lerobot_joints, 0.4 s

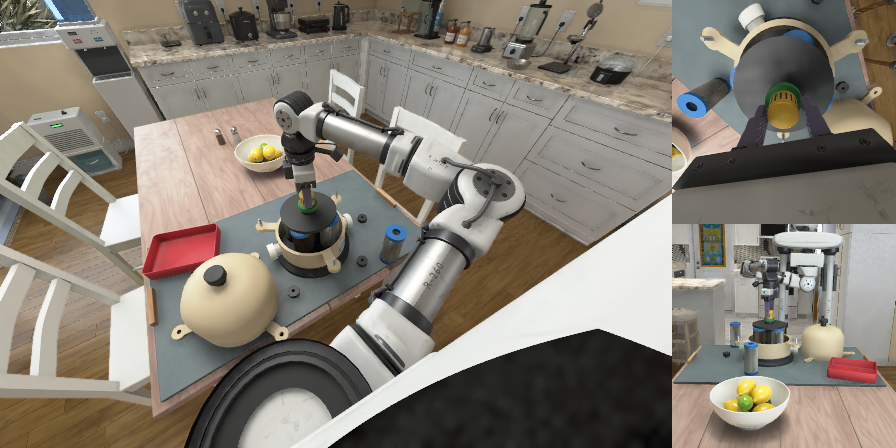R joints 76 102 -81 106 103 -95 -43, 683 -171 240, 1 -1 -100, -97 25 -1, 46. Torso joints 625. Base. Head -27 49. Camera 239 -35 654, 58 -30 -75, -45 -89 0
{"j1.pos": 75.6, "j2.pos": 101.6, "j3.pos": -81.0, "j4.pos": 106.4, "j5.pos": 103.1, "j6.pos": -95.2, "j7.pos": -43.4, "grip.pos": 42, "t1.pos": 625.2, "forward.pos": 0.0, "left.pos": 0.0, "turn_left.pos": 0.0, "pan.pos": -27.0, "tilt.pos": 49.0}

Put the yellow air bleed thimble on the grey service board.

{"j1.pos": 75.6, "j2.pos": 102.1, "j3.pos": -80.8, "j4.pos": 106.2, "j5.pos": 103.6, "j6.pos": -95.2, "j7.pos": -43.5, "grip.pos": 28, "t1.pos": 625.2, "forward.pos": 0.0, "left.pos": 0.0, "turn_left.pos": 0.0, "pan.pos": -26.9, "tilt.pos": 49.0}
